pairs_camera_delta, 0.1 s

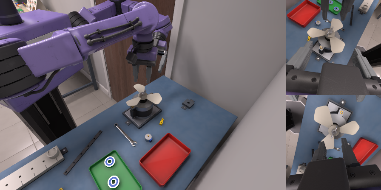R -3 -65 563, -2 73 68, 98 14 -13, 38. L 26 -125 644, -31 94 -13, -93 -27 27, 94. Base. Camera 544, 1 -73 -68

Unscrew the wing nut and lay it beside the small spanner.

R: position x=+8 y=+13 z=+16 rotation rx=-0.5 ry=+24.7 rz=+22.9 | L: position x=+0 y=+0 z=+0 | base forward=+0 left=+0 turn_left=+0.0
